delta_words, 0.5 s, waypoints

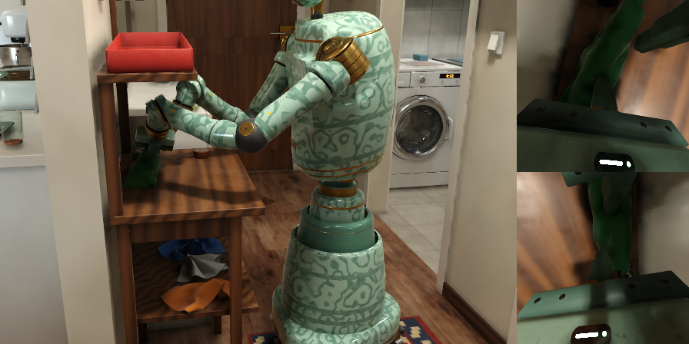R -301 472 1683, -43 90 -9, -88 -44 -16, 0. L -332 493 1604, -28 84 46, 96 19 23, 0. Base. Camera 1324, 0 31 95, 100 0 0

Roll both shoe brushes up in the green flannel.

R right 0 L down 4 B500500500
